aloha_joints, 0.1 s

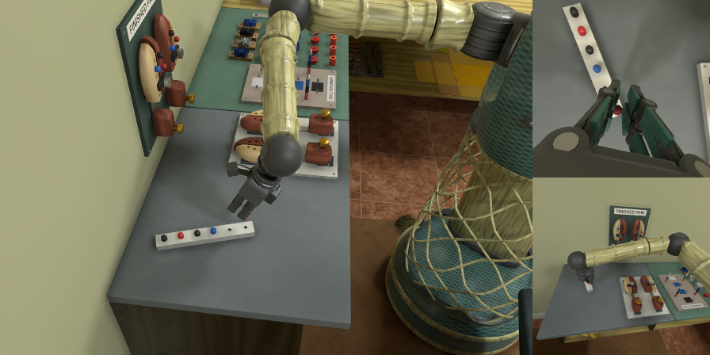R joints 97 56 76 99 -110 -93 118, 794 -439 83, 11 -41 -90, -96 -27 0, 14. Torso joints 587. Base. Camera 1328 98 953, -53 -46 -71, -66 75 2
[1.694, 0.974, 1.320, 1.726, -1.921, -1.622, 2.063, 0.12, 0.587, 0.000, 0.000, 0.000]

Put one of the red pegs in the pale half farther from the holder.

[1.721, 1.019, 1.336, 1.770, -1.909, -1.659, 2.049, 0.00, 0.585, 0.000, 0.000, 0.000]
